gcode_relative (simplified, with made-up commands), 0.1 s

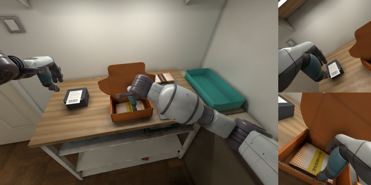R 729 -77 47, 0 1 -100, 100 1 0, 63, tips 22 1 153, 22 115 155, 9 54 93. L 694 247 278, 25 0 -97, -97 0 -25, 28, tips 21 -34 153, 30 -82 155, 6 -82 155. Base. Head -11 42. Camera 225 -16 596, 73 -14 -67, -19 -98 0

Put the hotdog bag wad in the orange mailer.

T1 G91 G1 X-1.2 Y-1.4 Z14.1 A0.0 B0.0 C0.0 S63.5
T2 G91 G1 X0.0 Y0.0 Z0.0 A0.0 B0.0 C0.0 S27.8
